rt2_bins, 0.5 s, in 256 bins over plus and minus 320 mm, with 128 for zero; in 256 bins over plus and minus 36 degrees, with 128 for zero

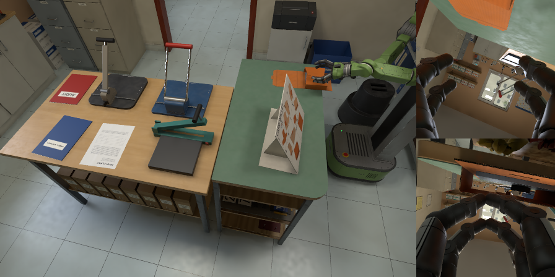R 443 -32 57, 96 -4 -26, -2 98 -21, 0, tips 18 -6 146, 18 7 146, -18 6 147, -18 -6 147. L 575 108 138, 89 -24 -38, 10 93 -35, 79, tips 18 48 147, 18 -47 147, -18 -47 147, -18 47 147. Base. Camera 882 1388 1075, 18 -58 -79, -97 -22 -6

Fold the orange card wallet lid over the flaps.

0 134 131 122 165 127 113 255 128 127 128 128 128 128 128 128 128 128 128 128 147 134 128 29 163 121 95 128 128 128 128 128 128 128 128 128 128 128 128 128 128 128
